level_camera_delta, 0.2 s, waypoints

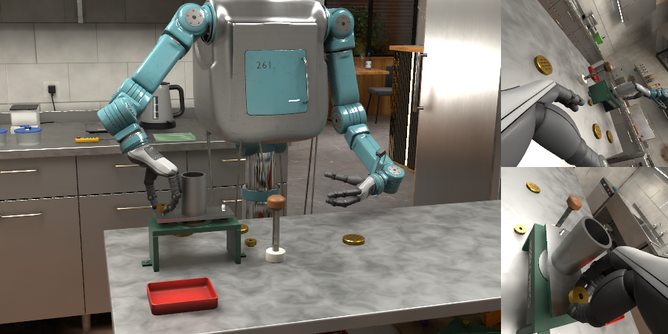R -196 415 1358, 0 100 0, 90 0 -44, 22, tips 15 28 124, 22 65 125, 4 64 126. L 225 459 1692, -99 -13 -1, 3 -31 95, 96, tips 15 12 123, 21 -106 124, 4 -106 125. Base. Camera 556, 0 23 97, 100 -1 0

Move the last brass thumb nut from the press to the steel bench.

R500498499500500500485t500513497i499491498m500495498 L500500500 B500500500
